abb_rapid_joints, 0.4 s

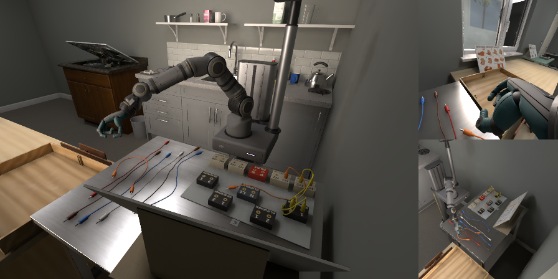R joints 28 33 -12 80 46 23 1, 594 -315 243, 53 28 -80, 49 -87 2, 11, tips 14 23 91, 14 56 91, 6 36 62. Torso joints 547. Base. Camera 1021 322 621, -78 -40 -49, -47 88 1
MoveAbsJ [28.2,32.6,-12.0,80.4,46.0,22.7,1.2], vmax, fine, tool0;
g_MoveTo 11.0;
Set_thumb [14.2,22.6,90.8];
Set_index [14.5,56.1,91.3];
Set_middle [5.6,36.2,62.2];
Set_torso [547.3];
Set_base [0.0,0.0,0.0];

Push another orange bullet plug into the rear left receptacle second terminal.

MoveAbsJ [29.6,42.4,-10.6,78.5,42.1,20.6,-7.0], vmax, fine, tool0;
g_MoveTo 11.1;
Set_thumb [14.2,22.1,90.6];
Set_index [13.8,56.5,91.3];
Set_middle [5.6,36.2,62.3];
